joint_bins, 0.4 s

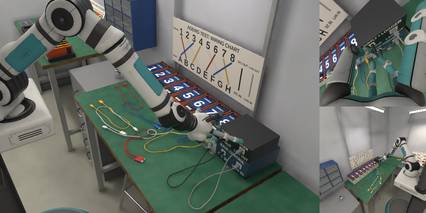R joints 40 43 100 101 31 49, 670 -346 172, 77 1 -64, -64 -1 -77, 28, tips 0 -22 146, 113 -37 129, 13 18 146, -13 18 146, -113 -37 129. Torso joints 737. Base. Camera 75 -950 861, 42 71 -57, 85 -52 -1

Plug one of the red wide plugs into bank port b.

128 128 128 128 128 128 45 128 128 128 128 128 128 128 128 128 128 128 128 128 128 128 128 143 121 128
